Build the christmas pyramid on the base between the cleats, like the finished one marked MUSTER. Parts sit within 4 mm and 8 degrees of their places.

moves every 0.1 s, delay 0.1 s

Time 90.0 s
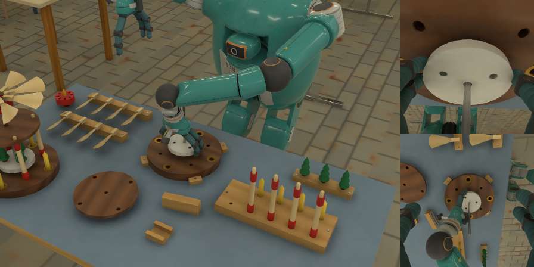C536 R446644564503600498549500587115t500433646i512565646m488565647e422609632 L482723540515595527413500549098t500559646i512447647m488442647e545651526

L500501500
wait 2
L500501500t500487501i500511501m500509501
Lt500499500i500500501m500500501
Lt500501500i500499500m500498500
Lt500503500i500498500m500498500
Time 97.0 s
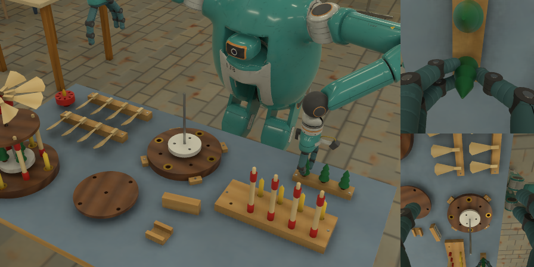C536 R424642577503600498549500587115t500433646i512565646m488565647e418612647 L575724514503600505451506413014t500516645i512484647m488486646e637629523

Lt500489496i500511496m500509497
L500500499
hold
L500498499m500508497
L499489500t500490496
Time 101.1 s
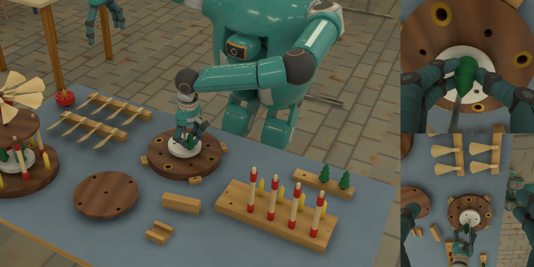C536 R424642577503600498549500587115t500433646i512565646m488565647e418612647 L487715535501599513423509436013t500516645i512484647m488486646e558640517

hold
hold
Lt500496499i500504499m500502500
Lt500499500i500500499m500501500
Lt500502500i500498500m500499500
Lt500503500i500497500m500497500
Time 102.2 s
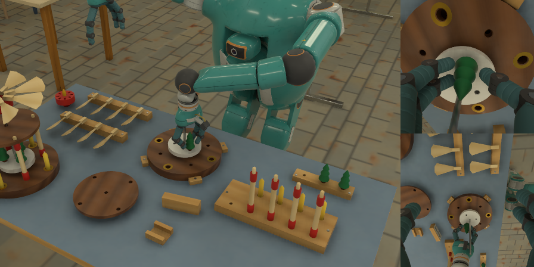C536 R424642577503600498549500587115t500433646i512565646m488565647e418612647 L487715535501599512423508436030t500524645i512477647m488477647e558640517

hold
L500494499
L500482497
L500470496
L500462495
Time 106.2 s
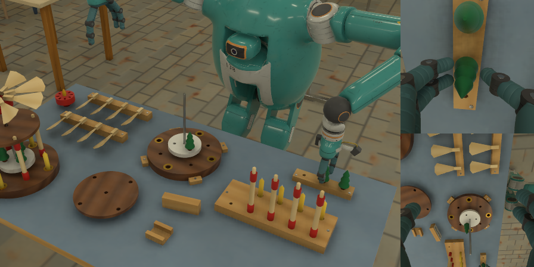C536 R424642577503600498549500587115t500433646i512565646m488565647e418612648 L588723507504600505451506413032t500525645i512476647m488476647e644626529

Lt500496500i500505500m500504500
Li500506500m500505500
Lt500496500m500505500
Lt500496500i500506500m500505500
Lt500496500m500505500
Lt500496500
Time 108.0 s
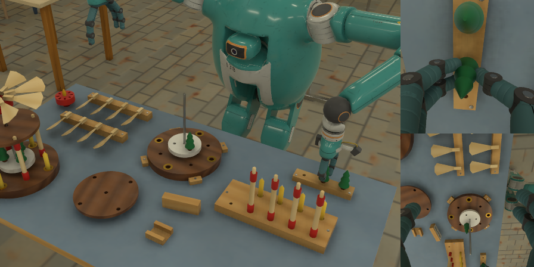C536 R424642577503600498549500587115t500433646i512565646m488565647e418612648 L588723507504600505451506413013t500516645i512485647m488485646e644626529

Lt500487495i500513495m500510496
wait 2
L497488500
L493478501500503500500t500488495
L477478504500512501500t500489495i500513495m500509497
L461485508501520500500
L451489509501525500500t500490496i500512496
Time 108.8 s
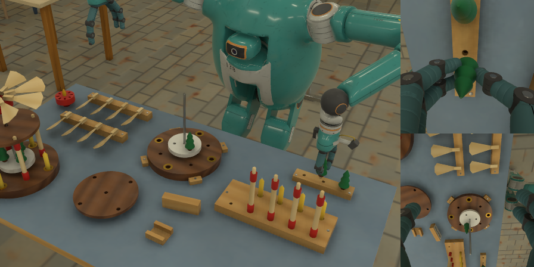C536 R424642577503600498549500587115t500433646i512565646m488565647e418611648 L584717507504600504444506417013t500516645i512485647m488486646e643625528

L448489510501527501500t500489496e464505476
L448489510501528501500e459503477
L449489510501527500500i500512495e457503479
L449490511501527500500e454505481
R500500500 L448490510501527501500t500490496i500511496m500507498e453504485
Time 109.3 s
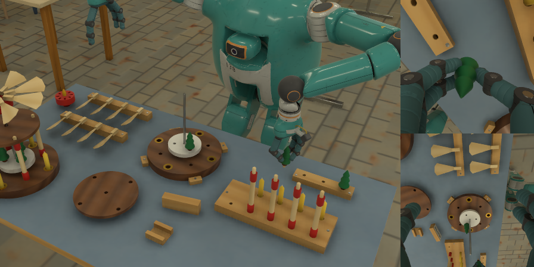C536 R424642577503600498549500587115t500433646i512565646m488565647e418612647 L555710513506600504411507455013t500516645i512486647m488486646e622628515

L448489510501527501500i500510496e451502489
L448488510501528501500
L449491511501528500500t500491496
L448490510501527500500m500506497
L447489510501527500500t500491497m500506498
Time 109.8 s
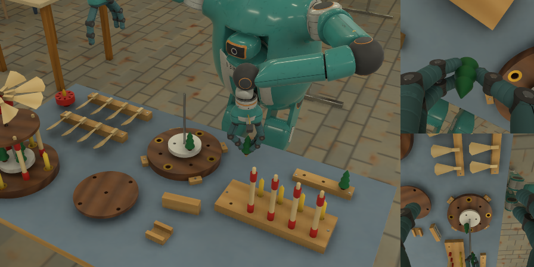C536 R424642577503600498549500587115t500433646i512565646m488565647e418611648 L527705518507600503400507507013t500516645i512486647m488486646e595630510

L449489510501527500500
L449489510501527500500t500489496i500511496m500507498
L449490510500527500500
L448489511500528500500t500490496i500510496
L448489511501528500500
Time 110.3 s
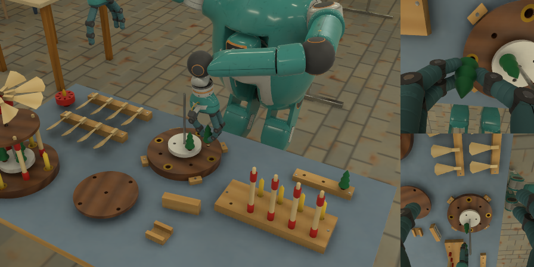C536 R424642577503600498549500587115t500433646i512565646m488565647e418611648 L501699523509600501414507551013t500516645i512486647m488486646e566631515

L449490511501528500500
L452492513500529500500t500491497m500506498
L467499526500531500500t500492497i500509497
L486508537500531500500
L499518534500525500500m500505498
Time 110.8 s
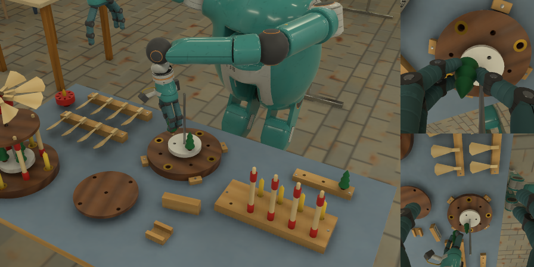C536 R424642577503600498549500587115t500433646i512565646m488565647e418611648 L473695533510599497459507591013t500516645i512486647m488486646e541632529

L505524524500516500500
L504524512500507500500e499508499
L501519504500502500500
L501511501
hold
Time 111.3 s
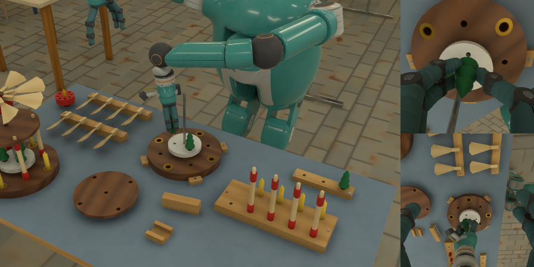C536 R424642577503600499549500587115t500433646i512565646m488565647e418612647 L473706544510599494485508599013t500516645i512486647m488486646e539636530

hold
L500500499
L500501499
L501505499500500501500
L502509498501500502500
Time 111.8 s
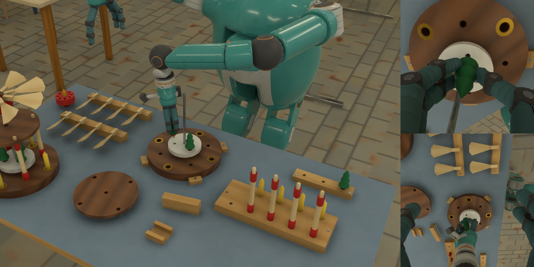C536 R424642577503600498549500587115t500433646i512565646m488565647e418612648 L473707544510599494485507599013t500516645i512486647m488486646e539636530

L502511498501500503500
L501510499
L501508500500500501500
L500507500500500501500
L500508500500500501500
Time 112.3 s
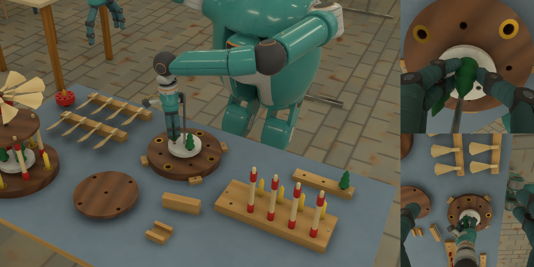C536 R424642577503600498549500587115t500433646i512565646m488565647e418612647 L474712543506600495485506599013t500516645i512486647m488486646e541639528

L501509500500500502500
L501506500
L500502500
hold
hold
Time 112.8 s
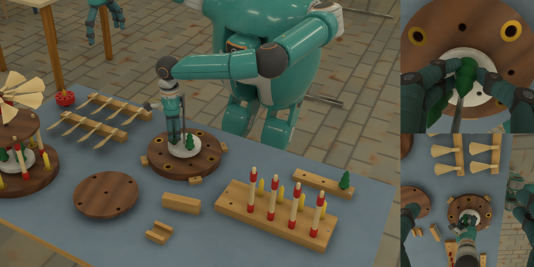C536 R424642577503600498549500587115t500433646i512565646m488565647e418612647 L474715543504600495485506599014t500516645i512486647m488486646e542641527

hold
Lt500494498i500506498m500504499
Lt500498500i500502500m500501500
Lt500501500i500499500m500499500
Lt500502500i500498500m500498500
Lt500503500i500496500m500496500
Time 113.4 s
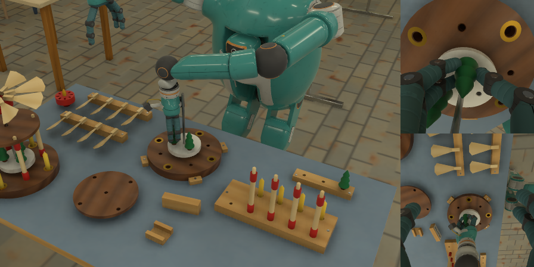C536 R424642577503600498549500587115t500433646i512565646m488565647e418612647 L474715543504600495485506599015t500517645i512485647m488485647e542641527

Lt500505500i500494500m500495500
Lt500507500i500492500m500493500
Lt500505500
hold
Li500499499m500498500
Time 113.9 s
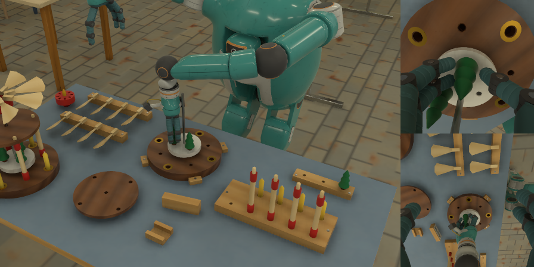C536 R424642577503600498549500587115t500433646i512565646m488565647e418612647 L474715543504600495485506599030t500524645i512477647m488478647e542641527

L500497500
L500485500
L499472501
L498463502500499500500
L497458499500495500500
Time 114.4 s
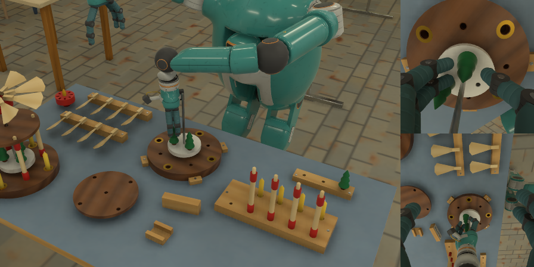C536 R424642577503600498549500587115t500433646i512565646m488565647e418612647 L474706543504600495485506599032t500525645i512476646m488476647e542637527

L495455489500484500500
L493454479499473501500
L495455474499468501500
L503459472499468501500
L521471474499474501500
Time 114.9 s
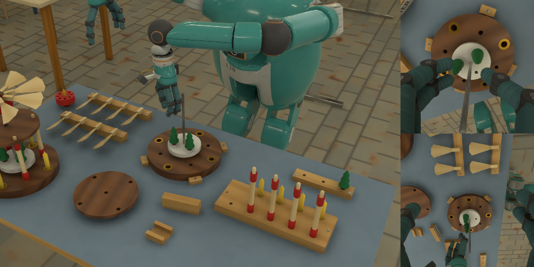C536 R424642577503600498549500587115t500433646i512565646m488565647e418612647 L472682534504600495446506584032t500525645i512476646m488476647e543625528

L538485477500483501500
L548499481500492500500
L551508486
L552511488
L552511489e551500484
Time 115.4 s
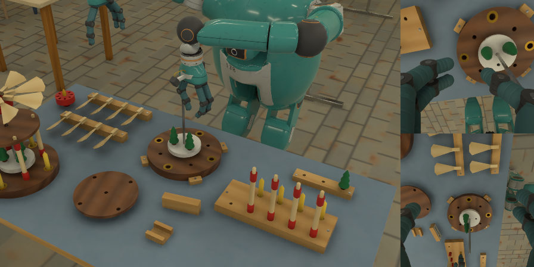C536 R424642577503600498549500587115t500433646i512565646m488565647e418612647 L494678524504600495429506570032t500525645i512476646m488476647e563620517

L551510489e550498489
L551510488
L551510488
L551511488
L552510488
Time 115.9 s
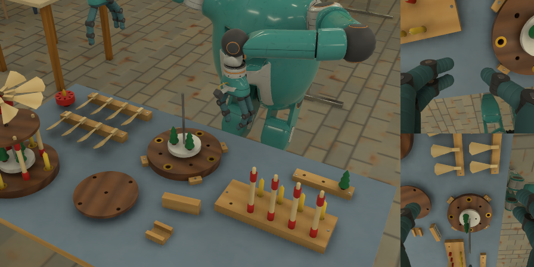C536 R424642577503600498549500587115t500433646i512565646m488565647e418612648 L523684517504600496429506570032t500525645i512476646m488476647e591621511

L552510488500499500500
L551510488
L551511488
L551510488e548495519
L551510488
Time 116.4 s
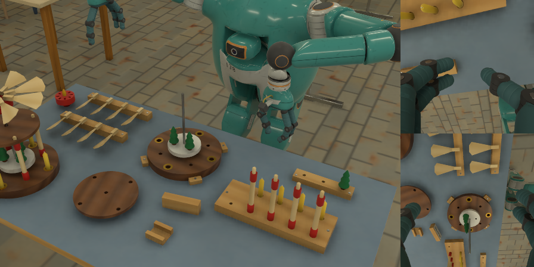C536 R424642577503600498549500587115t500433646i512565646m488565647e418612648 L552690511504600496428506569032t500525645i512476646m488476647e620623516

L551510489
L552511489
L552510488
L551510488
L551510488
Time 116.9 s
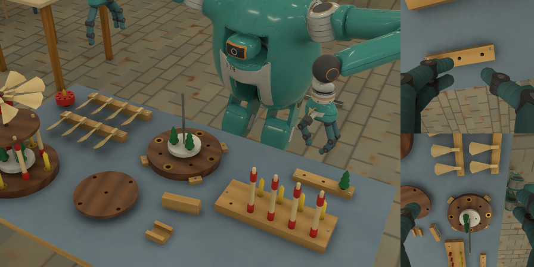C536 R424642577503600498549500587115t500433646i512565646m488565647e418612648 L580695505504600496428506570032t500525645i512476646m488476647e644620530

L548512489
L538518491
L526523493
L512522497
L503517499
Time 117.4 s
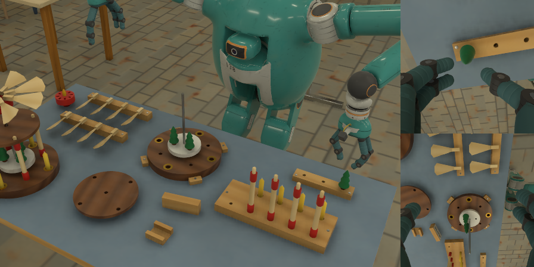C536 R424642577503600498549500587115t500433646i512565646m488565647e418612648 L601705500504600496428506570032t500525645i512476646m488476647e654618542

L500510500
hold
hold
L500501500
L500510501
L500520502499501499500
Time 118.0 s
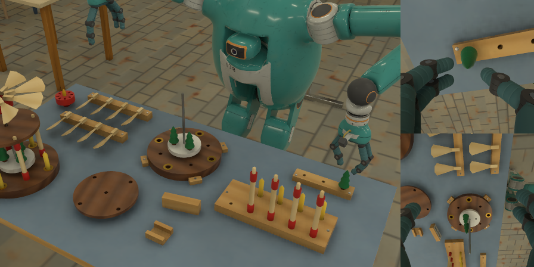C536 R424642577503600498549500587115t500433646i512565646m488565647e418612648 L601709500504600496428506570032t500525645i512476646m488476647e654619541

L500527502
L500528501
L500523500
L500516500
L500508500
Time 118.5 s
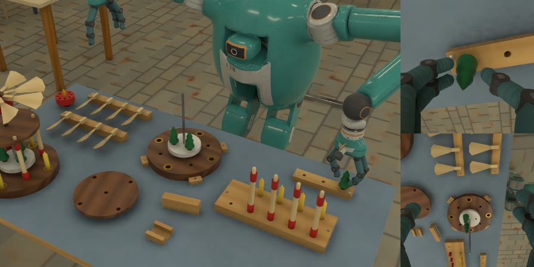C536 R424642577503600498549500587115t500433646i512565646m488565647e418612648 L601721500505600495429507570032t500525645i512476646m488476647e651623536

hold
hold
Lt500496500i500503500m500504500
Lt500495500i500509500m500505500
Lt500495500i500504500m500505500
Lt500495500i500504500m500505500
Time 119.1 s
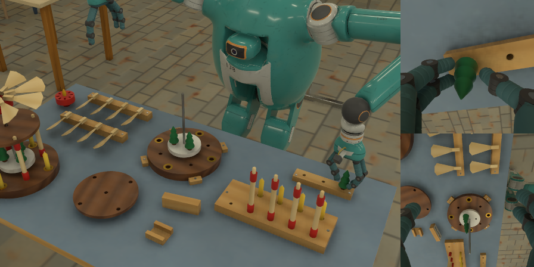C536 R424642577503600498549500587115t500433646i512565646m488565647e418612648 L601724500505600495429507570026t500522645i512479646m488479647e651624535

Lt500495500i500504500m500505500
Lt500498499i500502499m500502499
Lt500490496i500509497m500508497
Lt500483492i500514495m500513495
Lt500478490i500517494m500516494
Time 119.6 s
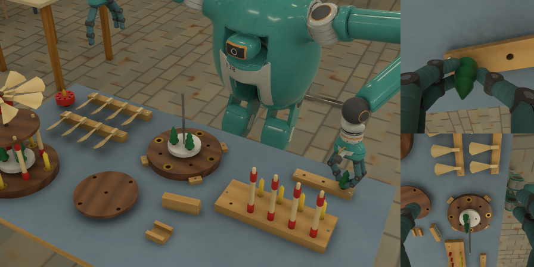C536 R424642577503600498549500587115t500433646i512565646m488565647e418612648 L601723500505600495429507570015t500517645i512484646m488484646e651624535

Lt500478489i500518493m500517493
Lt500480490
Lt500482491
Lt500483492i500517493m500516494
L500499501t500484493i500516493m500515494
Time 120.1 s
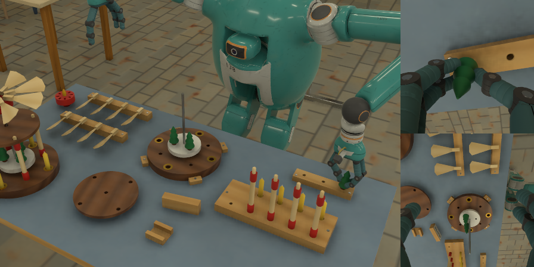C536 R424642577503600498549500587115t500433646i512565646m488565647e418612648 L601723500505600495429507570012t500514644i512485646m488485646e651624535

L499489501t500485493
L496479503501503500500i500515494m500514495
L483480512501513500500t500485494
L469485520500522499500
L461489525500528499500t500486494m500513495
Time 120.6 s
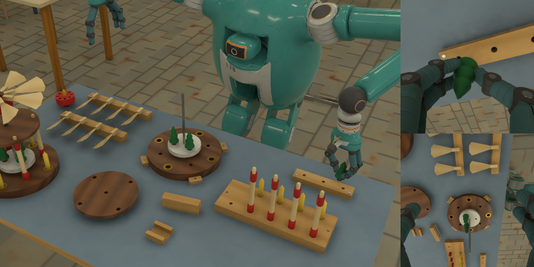C536 R424642577503600498549500587115t500433646i512565646m488565647e418612648 L596716504505600495439507579012t500514644i512485646m488485646e652622537

L458490527500530499500t500486494i500514495m500512495e483503483
L458490528501531499500t500487495i500513495
L458489528501530499500t500488495m500511496
L458489528501530499500i500512495
L458489528500531500500t500489495m500510496
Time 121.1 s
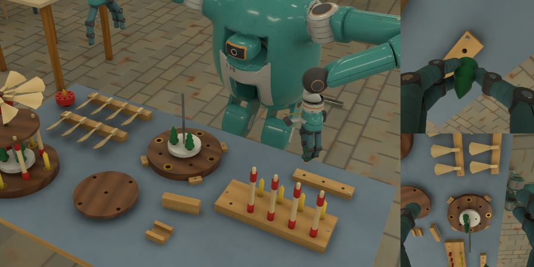C536 R424642577503600498549500587115t500433646i512565646m488565647e418612647 L573710519504600493491507599013t500515644i512485646m488485646e642624527

L458490528500530500500i500511495
L458490528500530499500t500489496i500511496
L458490528500531499500e452502479
L458490528500530500500e450499483
L458490528500530499500e447500486
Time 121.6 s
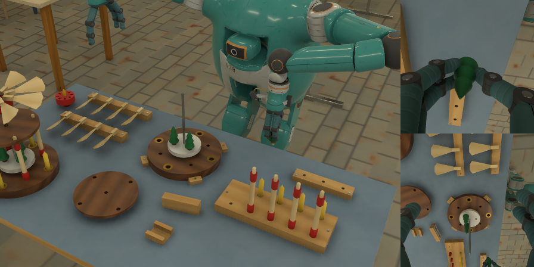C536 R424642577503600498549500587115t500433646i512565646m488565647e418612647 L550704534500600491548508587013t500515645i512485646m488485646e620627514

L458490527500530499500e445500490
L457490526500531500500e446499495
L456491523499531500500t500490496m500509497e447499499
L453491519499532500500e449499503
L451494515500532500500i500510496m500508497e452500506
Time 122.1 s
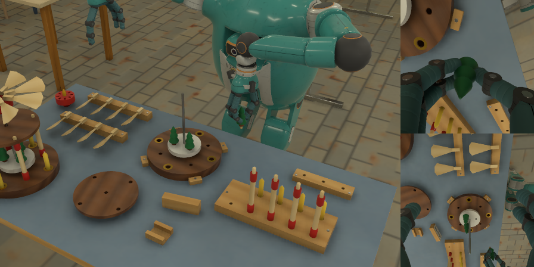C536 R424642577503600498549500587115t500433646i512565646m488565647e418612647 L526699548497600491589507545013t500515645i512485646m488485646e590627510

L451497509500531500500
L450499504499531501500
L449499501499531501500t500491496
L452501499499529501500
L462509499499523501500
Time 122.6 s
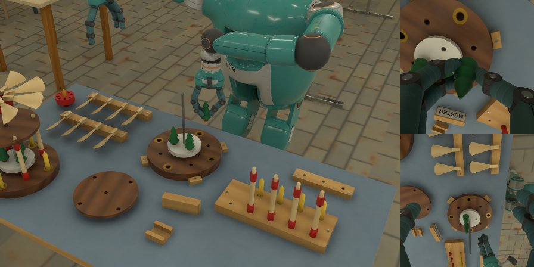C536 R424642577503600498549500587115t500433646i512565646m488565647e418612647 L498698552493599493599507488013t500515645i512485646m488485646e566628515

L473518499499516501500
L486520499500509501500t500489496i500511496m500509497
L496517499i500512495m500510496
L500510500t500488495
hold
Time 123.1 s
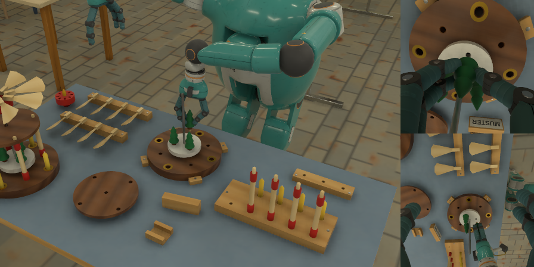C536 R424642577503600498549500587115t500433646i512565646m488565647e418612648 L488706551490599494594507467013t500515645i512485646m488485646e557635518

hold
hold
L500505499501500501500
L500510499502500501500
L500510499502500501500
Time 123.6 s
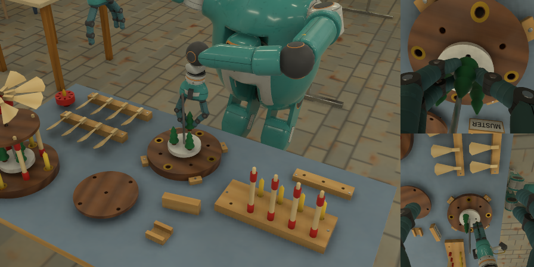C536 R424642577503600498549500587115t500433646i512565646m488565647e418612648 L488708551489599495594508467013t500515644i512485646m488485646e557636518

L499509499502500501500
L499508499
L500507499
L500508500
L500509500501500499500
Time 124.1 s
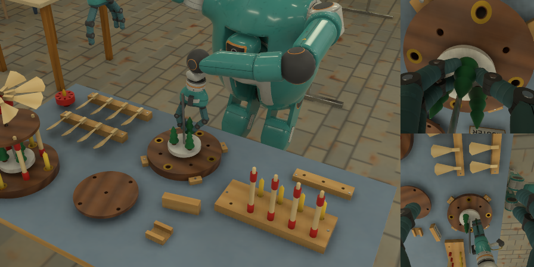C536 R424642577503600498549500587115t500433646i512565646m488565647e418612648 L488713551488599497594510468013t500515644i512485646m488485646e558639517

L500506500
hold
L500500500
hold
Lt500492497i500509496m500507497
Lt500497499i500503499m500502499
Lt500501500i500499500m500499500
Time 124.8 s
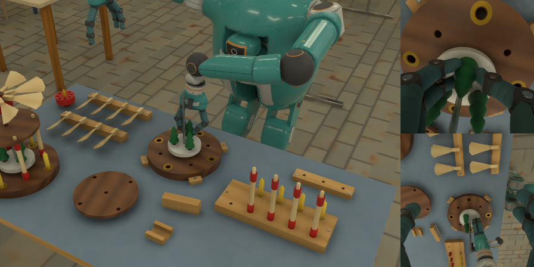C536 R424642577503600498549500587115t500433646i512565646m488565647e418612648 L488715551489599498594510468013t500515644i512485646m488485646e558641517

Lt500502500i500498500m500498500
Lt500503500i500497500m500497500
Lt500504500i500496500m500496500
Lt500507500i500493500m500493500
hold
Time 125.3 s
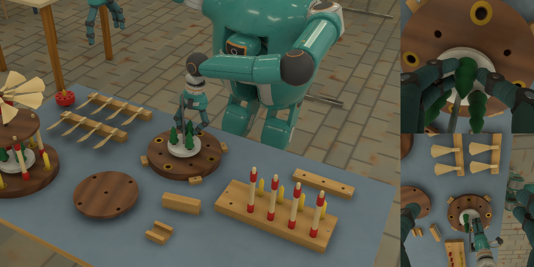C536 R424642577503600498549500587115t500433646i512565646m488565647e418612648 L488715551489599498594510468020t500519645i512482646m488482646e558641517

hold
hold
L500498500
L501487500
L503475500
